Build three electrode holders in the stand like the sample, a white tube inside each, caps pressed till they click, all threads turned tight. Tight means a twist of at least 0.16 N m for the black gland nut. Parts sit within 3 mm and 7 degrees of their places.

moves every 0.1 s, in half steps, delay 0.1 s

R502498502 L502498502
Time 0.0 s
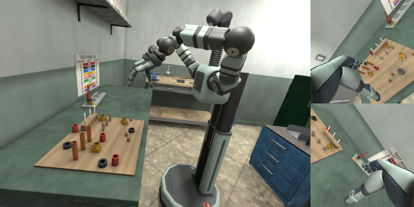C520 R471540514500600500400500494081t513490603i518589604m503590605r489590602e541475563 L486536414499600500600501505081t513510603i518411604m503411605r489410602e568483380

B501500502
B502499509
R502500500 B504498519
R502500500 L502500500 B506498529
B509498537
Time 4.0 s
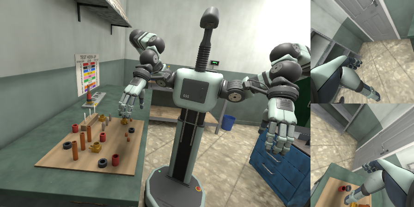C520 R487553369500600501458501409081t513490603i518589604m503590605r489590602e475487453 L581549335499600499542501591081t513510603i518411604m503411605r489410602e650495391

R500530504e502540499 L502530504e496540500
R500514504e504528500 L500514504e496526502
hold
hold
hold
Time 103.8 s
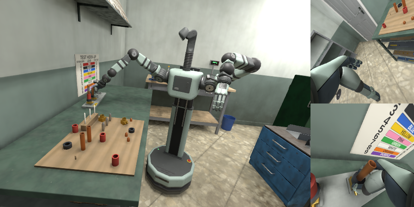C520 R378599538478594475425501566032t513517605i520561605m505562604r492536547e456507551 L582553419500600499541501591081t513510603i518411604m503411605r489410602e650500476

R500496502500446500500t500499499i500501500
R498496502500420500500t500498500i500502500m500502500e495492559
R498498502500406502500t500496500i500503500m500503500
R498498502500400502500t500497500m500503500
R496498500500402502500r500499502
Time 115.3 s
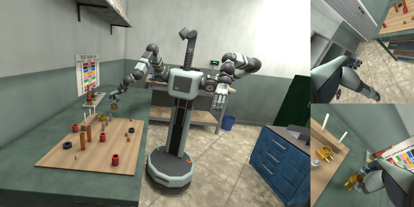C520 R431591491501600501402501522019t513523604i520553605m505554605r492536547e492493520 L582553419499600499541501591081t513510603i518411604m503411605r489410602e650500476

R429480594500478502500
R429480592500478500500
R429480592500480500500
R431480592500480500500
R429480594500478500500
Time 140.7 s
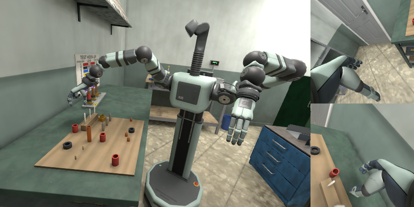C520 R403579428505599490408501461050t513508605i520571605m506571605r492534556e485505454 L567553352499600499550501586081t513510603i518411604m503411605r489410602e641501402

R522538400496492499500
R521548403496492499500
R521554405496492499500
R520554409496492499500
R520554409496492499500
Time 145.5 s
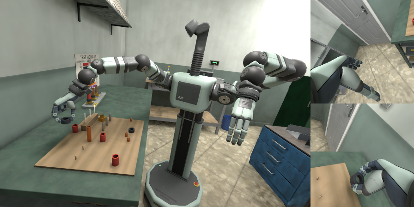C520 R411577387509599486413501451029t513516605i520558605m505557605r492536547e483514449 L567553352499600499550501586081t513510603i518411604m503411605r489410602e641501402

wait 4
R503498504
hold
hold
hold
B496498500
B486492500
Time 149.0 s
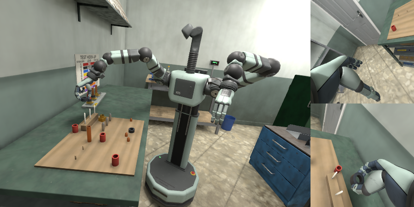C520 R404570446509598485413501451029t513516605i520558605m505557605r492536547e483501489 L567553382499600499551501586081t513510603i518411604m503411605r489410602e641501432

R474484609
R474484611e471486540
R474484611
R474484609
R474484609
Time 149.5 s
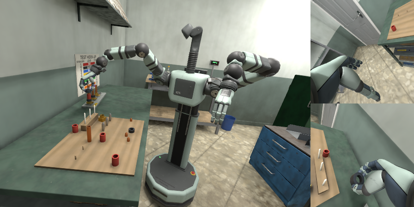C520 R396566478509598485413501451029t512516605i520558605m505557605r492536547e475496501 L567553382499600499551501586081t513510603i518411604m503411605r489410602e641501432

R476482608
R476482608
R474484611
R476486608
R476488608
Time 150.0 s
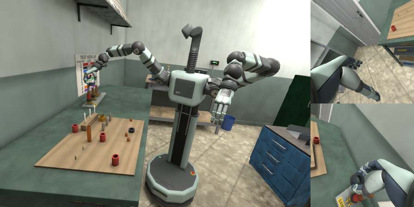C520 R390562504509598485413501451029t512516605i520558605m505557605r492536547e467495519 L567553382499600499551501586081t513510603i518411604m503411605r489410602e641501432

R474498609
R475510606
R476518608
R475520606
R475520606
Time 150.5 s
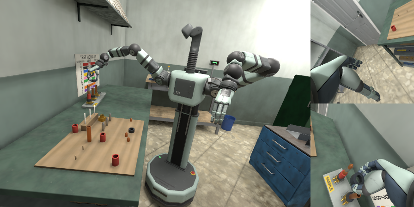C520 R382564532509598485413501451029t512516605i520558605m505557605r492536547e459502541 L567553382499600499551501586081t513510603i518411604m503411605r489410602e641501432

R477520606
R475520606
R476522600
R484530576
R490532547
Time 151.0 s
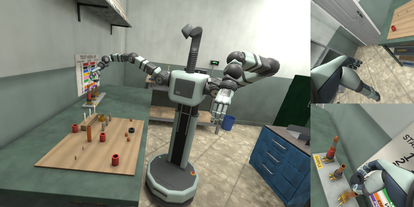C520 R375571559510598485413501451029t512516605i520558605m505557605r492536547e455521567 L567553382499600499551501586081t513510603i518411604m503411605r489410602e641501432

R496518521
R501502506
R504496501
hold
R504500501
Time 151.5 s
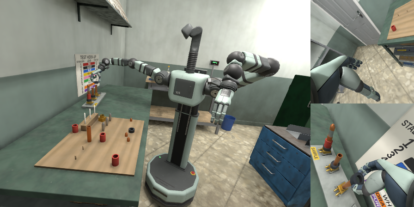C520 R374574563509598485413501451029t512516605i520558605m505557605r492536547e455526569 L567553382499600499551501586081t513510603i518411604m503411605r489410602e641501432

R502508498502500502500e496500489
R501514496505500503500e493500487
R502514498t502515497m500492497e494504491
R502512500
R504512501
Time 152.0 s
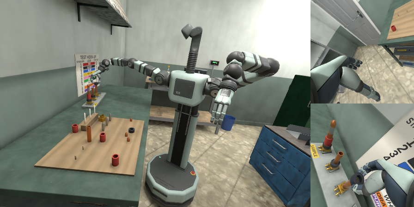C520 R374578563508599487413501451029t513516605i520558605m505557605r492536547e454526567 L567553382500600499551501586081t513510603i518411604m503411605r489410602e641501432

R504514501
R504518501
R504524501
R504532501
R504536501
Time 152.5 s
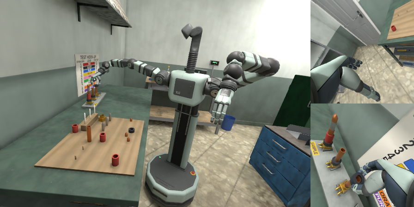C520 R374583563507599487413500451029t513515605i520557605m505557605r492536547e453527566 L567553382499600499551501586081t513510603i518411604m503411605r489410602e641501432

R505534503
R500510502
hold
hold
hold
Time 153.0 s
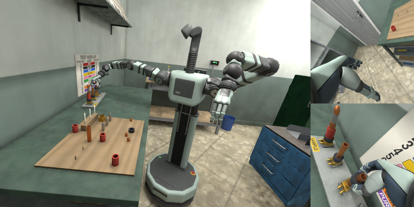C520 R374588563508599487413501451029t513515605i520558605m505557605r492536547e452529566 L567553382500600499551501586081t513510603i518411604m503411605r489410602e641501432

hold
R502496500
hold
R504496499
hold
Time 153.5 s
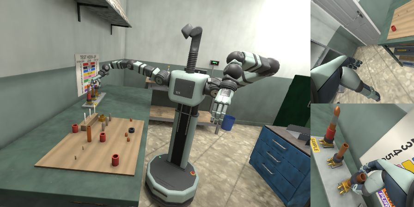C520 R374587563508599487413501451029t513515605i520558605m505557605r492536547e452528566 L567553382500600499551501586081t513510603i518411604m503411605r489410602e641501432

hold
hold
R504512499502500500500
R504524499
R504528501
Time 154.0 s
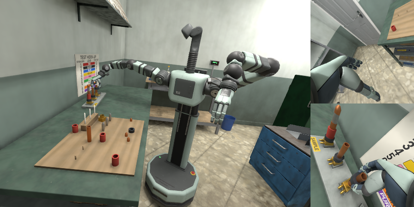C520 R374590563508599488413501451029t513515605i520558605m505557605r492536547e452529565 L567553382500600499551501586081t513510603i518411604m503411605r489410602e641501432

R504526501
R504520501
R504514499
R504510499
R504510501
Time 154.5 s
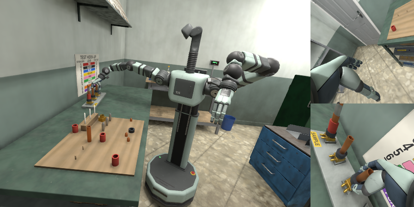C520 R374596563508599488413501451029t513515605i520558605m505557605r492536547e451531564 L567553382500600499551501586081t513510603i518411604m503411605r489410602e641501432

R504510501
R504508501
R504506501t500516497
R504504501
hold
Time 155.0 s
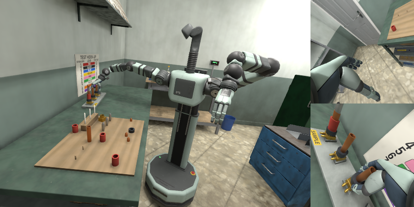C520 R374597563508599488413501451029t512516605i520558605m505557605r492536547e451532565 L567553382499600499551501586081t513510603i518411604m503411605r489410602e641501432

hold
hold
R506494501500524502500
R509494502498552502500
R509494504500582502500
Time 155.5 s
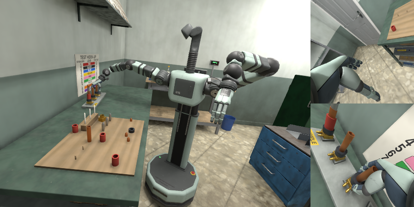C520 R375598563504599486403501474029t511516604i520558605m505558606r492536547e450524556 L567553382500600499551501586081t513510603i518411604m503411605r489410602e641501432

R509496502500602500500
R508496500500612500500t503514497i498492498
R508496500498612500500
R506496501498614500500e509492409
R506498499500616498500
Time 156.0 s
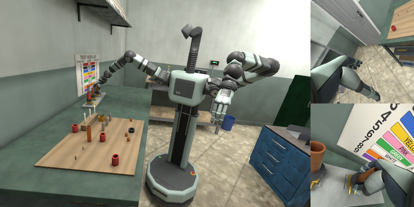C520 R375598564491599488426501567029t512516604i519558605m505558606r492536547e453511530 L567553382500600499551501586081t513510603i518411604m503411605r489410602e641501432

R504498497500616498500
R504496497500614500500
R502496498498612500500
R502496500498606500500t503514497
R504496499500572500500
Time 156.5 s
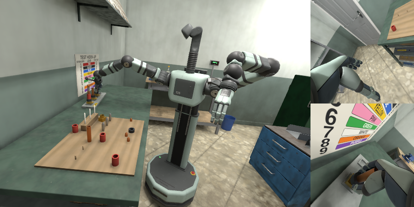C520 R375598564485599499507502600029t512516604i519558605m505558606r492536547e449525523 L567553382500600499551501586081t513510603i518411604m503411605r489410602e641501432

R506496499500530500500
R506494499
hold
hold
hold
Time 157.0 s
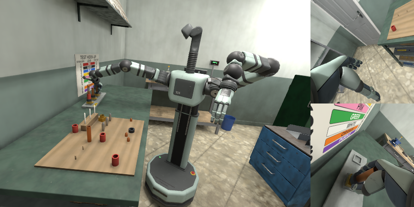C520 R375598563485599501520502598029t513516604i519558605m505557605r492536547e448528524 L567553382499600499551501586081t513510603i518411604m503411605r489410602e641501432

R502496502502498500500t501510498i500495499m500495498
R500496502502494500500t500502500i500499500m500499500
R502494500500482502500t500499500i500501500m500501500
R504494499501466504500
R504496501501436506500t500499500i500501500m500501500
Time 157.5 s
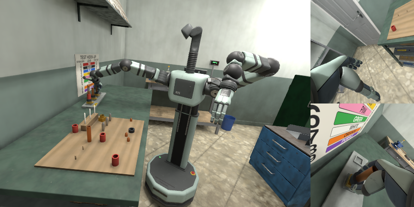C520 R375598564484599500501501600033t513515604i519561605m505559606r492536547e449524522 L567553382500600499551501586081t513510603i518411604m503411605r489410602e641501432

R503496504499408506500t500499500e526430497
R504496501499396506500t500496500i500503500m500503500
R502498502499396506500i499504500m500504500
R500500502497394505500t500498500
R499500504496394503500m500502499
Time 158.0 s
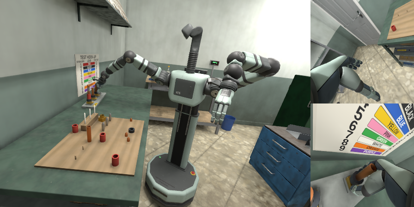C520 R375597563487598485426500567040t513511605i518565605m505563606r492536547e453511529 L567553382499600499551501586081t513510603i518411604m503411605r489410602e641501432

R499498504494394503500t500501500m500500499
R498498502494396503500
R500498502496410503500i501499500r500500501
R500498502496426501500
R500498500496434499500
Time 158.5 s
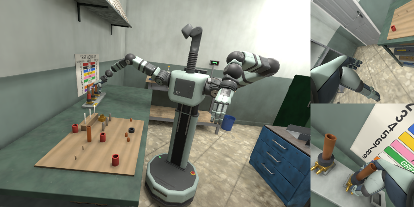C520 R375597563504597476401500483040t513512604i519564605m505564605r492536548e451520554 L567553382499600499551501586081t513510603i518411604m503411605r489410602e641501432

R502500502498452500500
hold
hold
R506496499500500500500
hold
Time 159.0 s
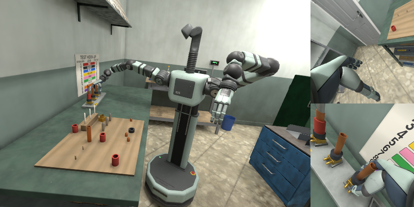C520 R375597563508597477405500468040t513512604i519564605m505564605r492536548e451528563 L567553382499600499551501586081t513510603i518411604m503411605r489410602e641501432

hold
R500498500498484498500t499503500i501500500m501500500r500498507
R500498498500470498500t499505500m501500500
R500500502500470500500t499505500m500501500
R503496504500480500500t500505500m499500500
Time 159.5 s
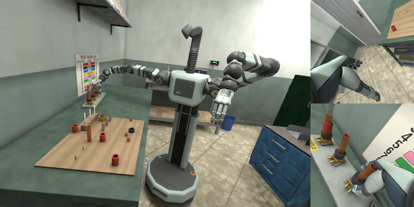C520 R374598563512597478411501454036t512516605i520564605m506564605r492534555e453542571 L567553382500600499551501586081t513510603i518411604m503411605r489410602e641501432

R505496503500494500500t500505500
R504496499500508500500t500504500
R506498497500522500500t500504500
R506498499500532500500t501504499i499497500m500498500
R504496501498538500500t501509498i499494499m500495499r500500498
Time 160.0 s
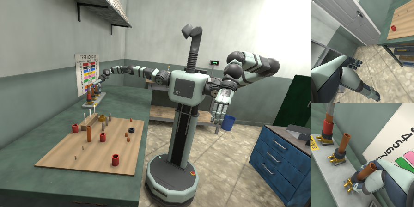C520 R375598564510597477407501463032t512520605i520564605m505564605r492534555e451535566 L567553382499600499551501586081t513510603i518411604m503411605r489410602e641501432

R502496502498540500500t502513496i499492498m500493498
R504496501500538500500i499493499r500500497
R504498501500552500500t502514496i500493499m500494498
R504498501500574500500m500494499r500500498
R506500501500590500500i499493499r500500498
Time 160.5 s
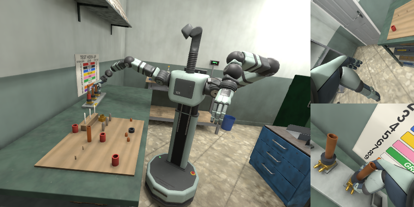C520 R375598564498596474400501509029t512521604i521562605m505562605r492534552e450519545 L567553382500600499551501586081t513510603i518411604m503411605r489410602e641501432

R506500499500598500500r500500498
R506500501500602498500
R506502501500604498500t503514497r500500498
R504502501500604498500
R504500499500604500500
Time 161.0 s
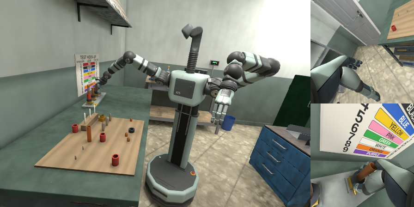C520 R375598563477597487454501589029t512520604i520562605m505562605r492534549e453513523 L567553382499600499551501586081t513510603i518411604m503411605r489410602e641501432

R502500500500604500500t503514497r500501499
R502500500500606500500
R502500500498586500500
R502500502498546500500
Rr499501499
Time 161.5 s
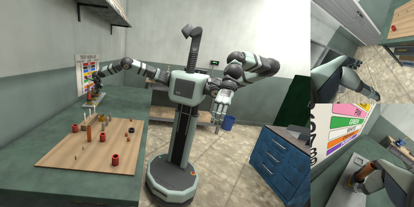C520 R375598563474596504520502598029t512520604i520562605m505561605r492535548e450524520 L567553382500600499551501586081t513510603i518411604m503411605r489410602e641501432

hold
hold
R505500503502496498500t501511497i499495499m500497499
R505498503502492498500t500504500i500498500m500499500
R505498503500480500500t500499500i500501500m500501500
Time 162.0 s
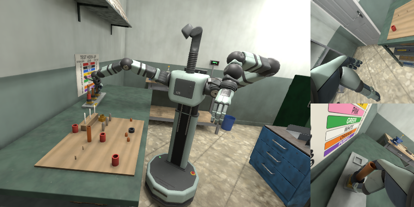C520 R375598563474597504517501599030t512519605i520562605m505561605r491536547e450524520 L567553382500600499551501586081t513510603i518411604m503411605r489410602e641501432

R503498504500464500500e512474490
R503496506500436500500i500501500m500502500
R503496504500410502500t499500500i500501500
R503496506500396502500t499498500i500503500m500503500e514458518
R501496504500392502500t499497500i500504500
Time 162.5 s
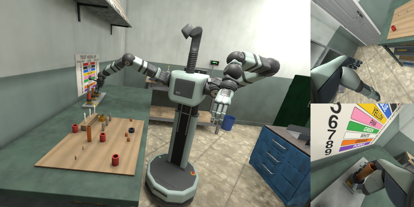C520 R376598564478597487449500586036t512516605i520565605m505564605r491536547e453514520 L567553382499600499551501586081t513510603i518411604m503411605r489410602e641501432

R499498504500392502500t500498500i500503500
R496498503500392502500t500497500i500501500r501499504
R496498503498392502500i500499500
R496496503498394500500r500500505
R500496502500410500500r500499505
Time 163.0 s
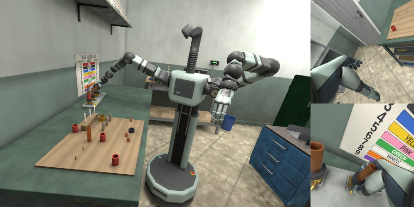C520 R375598564498596474400501509040t512513605i520566605m505565605r492535552e450517543 L567553382499600499551501586081t513510603i518411604m503411605r489410602e641501432

R502498502500428500500e500552598
R502498500498438502500
R502498500498452502500r500500501
R502498502500474500500
hold
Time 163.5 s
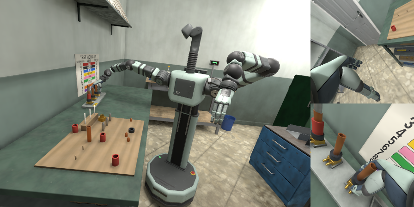C520 R375598564509596475405500468040t512513605i520566605m505565605r492534555e451531563 L567553382500600499551501586081t513510603i518411604m503411605r489410602e641501432

hold
hold
R502498500500486500500t500504500i500497500m500497500
R500498500500472500500t500506500i500495500m500495500e514580554
R501500504500472500500i500495500
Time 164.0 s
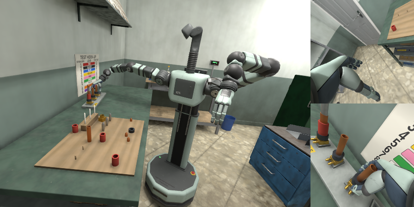C520 R375598563511596476409501459035t512516605i520563605m505563605r492534555e452539569 L567553382499600499551501586081t513510603i518411604m503411605r489410602e641501432

R501498504500478500500t500505500i500495500m500495500
R504496501500490500500t500500499i500495500m500501500
R506496499500504500500t500505499i499498500m500499500
R504498501500518500500t501511498i499497499m500496499r500500498
R506498499498528500500t501513497i499496498m500494498
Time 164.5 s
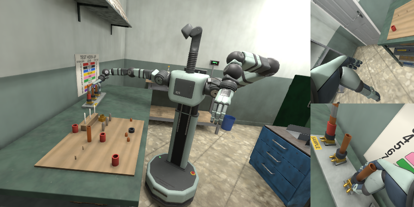C520 R374598563512596476411501455031t512517605i520560606m505562605r492534555e453544571 L567553382500600499551501586081t513510603i518411604m503411605r489410602e641501432

R506498501498534498500t502511498i499496499r500500498
R506498501500534498500i499494499r500500498e479432421
R504496501500534500500t502511498i499493499m500493498r500500498
R503498504500536502500t502512498m500492498r500500498
R503498504498552500500t502509498i499495499m500493498r500500498
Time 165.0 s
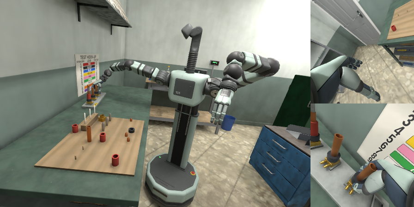C520 R374598563504596473401500486029t513519604i520560605m505561605r492534551e449527554 L567553382500600499551501586081t513510603i518411604m503411605r489410602e641501432

R505498503500572500500t501510498m500494499r500500498
R506500501500586500500m500495499r500500498
R508502500500594498500r500501498
R508502500500600498500e519478395
R508500500500602498500e517496405
